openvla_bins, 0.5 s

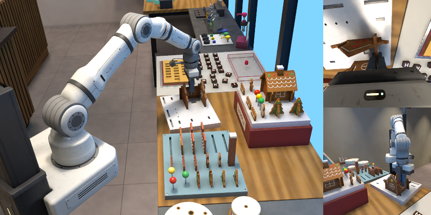R 143 -89 1650, 6 84 54, -16 -52 84, 6. Base. Camera 874, -6 -84 -54

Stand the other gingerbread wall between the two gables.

128 128 129 128 128 128 50 128 128 128
